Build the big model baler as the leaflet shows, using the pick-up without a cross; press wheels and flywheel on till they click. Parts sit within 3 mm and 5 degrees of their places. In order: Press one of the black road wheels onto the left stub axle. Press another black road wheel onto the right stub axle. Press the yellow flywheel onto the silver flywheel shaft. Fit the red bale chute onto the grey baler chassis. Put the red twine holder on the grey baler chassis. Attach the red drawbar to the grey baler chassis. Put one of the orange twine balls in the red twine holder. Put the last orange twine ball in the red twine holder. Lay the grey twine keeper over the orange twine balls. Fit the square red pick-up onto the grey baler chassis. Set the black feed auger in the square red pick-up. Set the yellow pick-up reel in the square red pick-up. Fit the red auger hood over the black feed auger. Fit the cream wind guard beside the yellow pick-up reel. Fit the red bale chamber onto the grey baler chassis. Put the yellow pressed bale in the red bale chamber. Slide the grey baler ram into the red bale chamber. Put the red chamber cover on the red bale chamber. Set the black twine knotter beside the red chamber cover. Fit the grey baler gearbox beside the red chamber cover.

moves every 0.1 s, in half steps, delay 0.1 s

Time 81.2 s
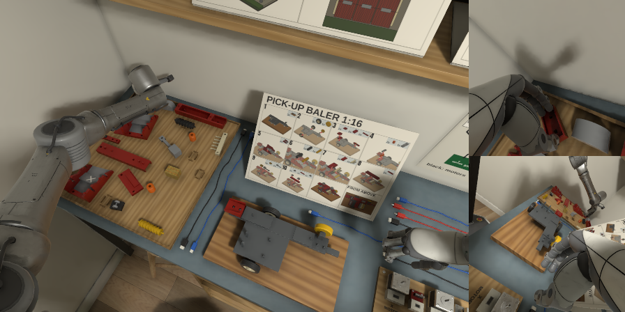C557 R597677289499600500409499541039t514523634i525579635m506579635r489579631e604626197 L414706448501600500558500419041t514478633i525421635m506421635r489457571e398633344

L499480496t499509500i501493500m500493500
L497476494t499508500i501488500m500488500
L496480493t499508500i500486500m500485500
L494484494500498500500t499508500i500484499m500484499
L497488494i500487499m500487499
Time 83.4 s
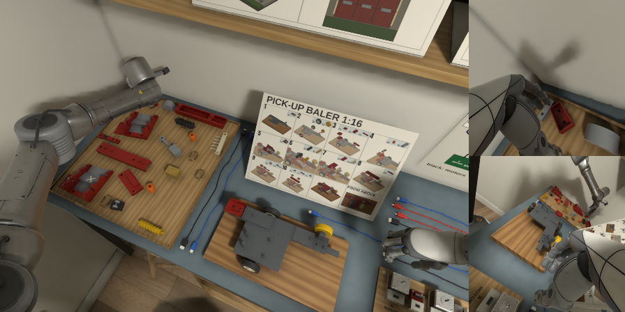C557 R597677289499600500409499541039t514523634i525579635m506579635r489579631e604626197 L412697446501600500559500419074t511494634i526404636m507404635r489457571e391628344

hold
L506502497500496500500
L513508496500492500500
L524518496501488501500
L528526495501484501500
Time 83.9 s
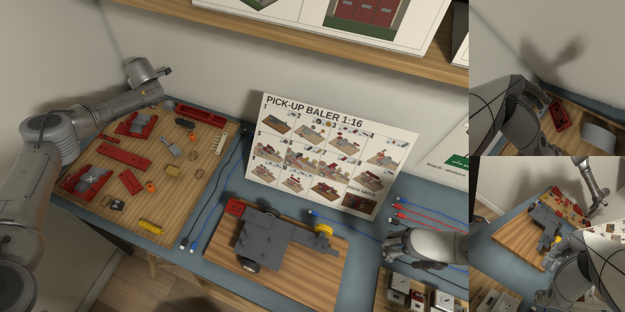C557 R597677289500600500409499541039t514523634i525579635m506579635r489579631e604626197 L414699446500600500563500422074t511494634i526404636m507404635r489457571e395629344

L524530496500486500500
L514526497500490500500
L504518496
L501510496
L500506494
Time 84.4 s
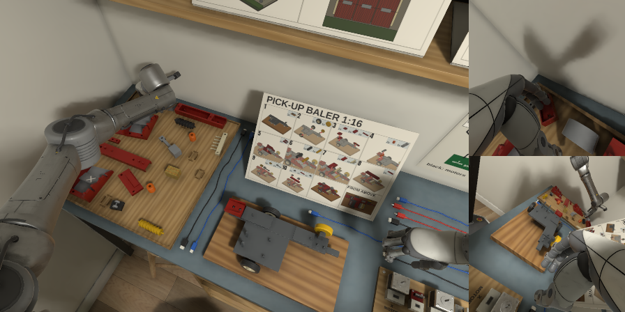C557 R597677289499600500409499541039t514523634i525579635m506579635r489579631e604626197 L417705446500600501569500427074t511494634i526404636m507404635r489457571e403634344

hold
L499504496
Li500501500
hold
L500504492i500501500
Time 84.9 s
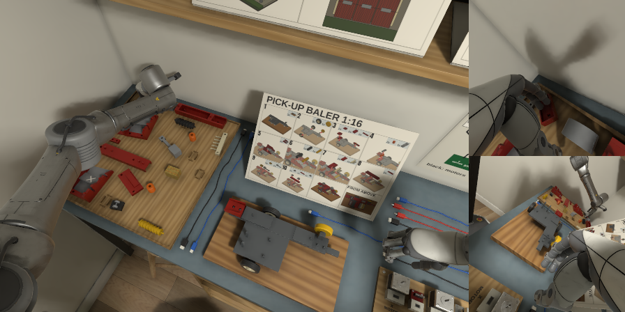C557 R597677289499600501409499541039t514523634i525579635m506579635r489579631e604626197 L418705446500600501569501427074t511494634i525403635m507404635r489457571e403634344

L503504489
L504504484i500502500
L507502479
L512502475i500505501
L512502475
